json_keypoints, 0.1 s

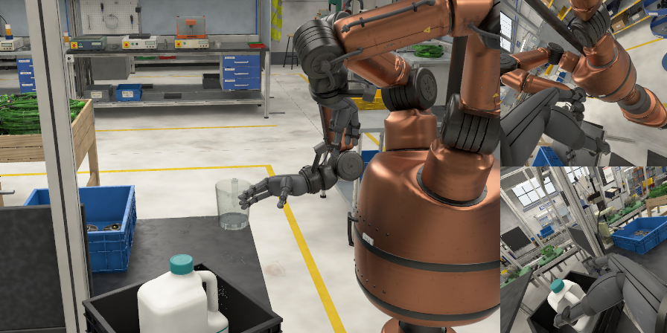R 466 146 430, 63 73 -27, 73 -67 -9, 81, tips 13 -10 103, 18 89 104, 4 90 105, -11 91 102. L 335 293 594, -2 -1 -100, 56 83 -2, 74, tips 13 4 104, 20 -83 105, 5 -83 105, -8 -34 55. Camera 614 1250 897, -11 -94 -33, -99 11 0
{"right": {"points": [390.1, 59.0, 462.8, 428.8, 180.1, 435.1, 502.7, 112.5, 425.5], "thumb": [12.7, -10.4, 103.1], "index": [17.8, 89.0, 104.1], "middle": [3.6, 89.8, 105.4], "ring": [-10.7, 90.6, 102.3]}, "left": {"points": [337.3, 294.1, 714.3, 361.6, 332.5, 593.6, 308.3, 254.5, 595.0], "thumb": [12.5, 4.2, 104.2], "index": [20.2, -83.0, 105.1], "middle": [5.3, -82.6, 105.2], "ring": [-8.1, -33.9, 55.1]}}

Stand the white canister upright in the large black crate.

{"right": {"points": [389.7, 58.2, 464.5, 428.5, 179.3, 436.9, 502.3, 111.6, 427.4], "thumb": [12.5, -10.5, 103.0], "index": [17.9, 88.9, 104.1], "middle": [3.6, 90.0, 105.3], "ring": [-10.7, 90.5, 102.4]}, "left": {"points": [337.7, 294.3, 714.1, 362.2, 332.8, 593.4, 308.6, 254.4, 594.9], "index": [20.1, -82.9, 105.9], "middle": [5.2, -82.8, 105.2], "ring": [-8.1, -33.7, 54.3]}}
